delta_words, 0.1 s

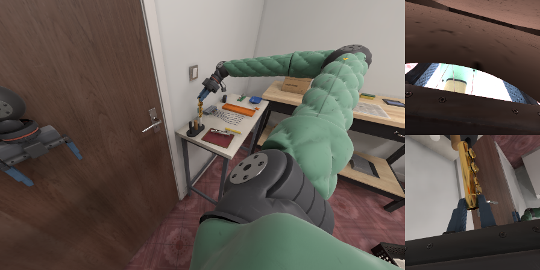R -12 315 779, -63 71 -31, 44 0 -90, 21. L -456 334 274, 0 100 0, 56 0 83, 110. Camera 555, 0 60 80, 100 0 0

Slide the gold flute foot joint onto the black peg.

R left 6 near 4 tipaway 0 close 8 L right 0 tipaway 0
